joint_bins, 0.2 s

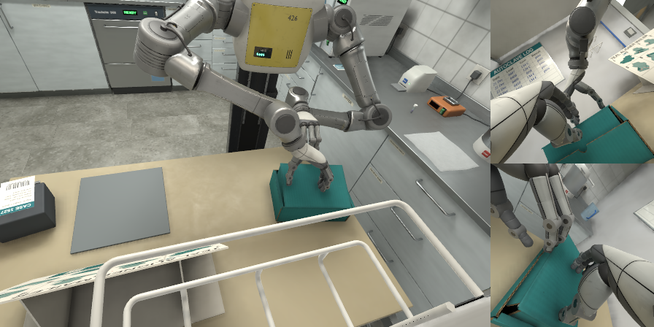R joints 84 43 -93 108 65 -31 11, 627 36 114, 21 1 -98, 14 99 4, 81, tips 11 3 134, 23 101 135, 7 99 135, -11 100 131. L joints 39 34 -85 127 -45 -99 90, 521 54 139, 74 -1 -67, -67 0 -74, 27, tips 15 -28 135, 25 -70 136, 7 -73 137, -12 -69 132. Torso joints 805. Base. Camera 1089 -269 686, -68 16 -72, 11 99 12

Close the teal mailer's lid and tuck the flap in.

125 127 125 127 120 131 132 195 128 128 128 128 128 128 128 128 128 128 128 128 121 130 138 141 126 128 114 49 129 127 128 128 129 128 128 133 127 128 128 128 128 128 128 128
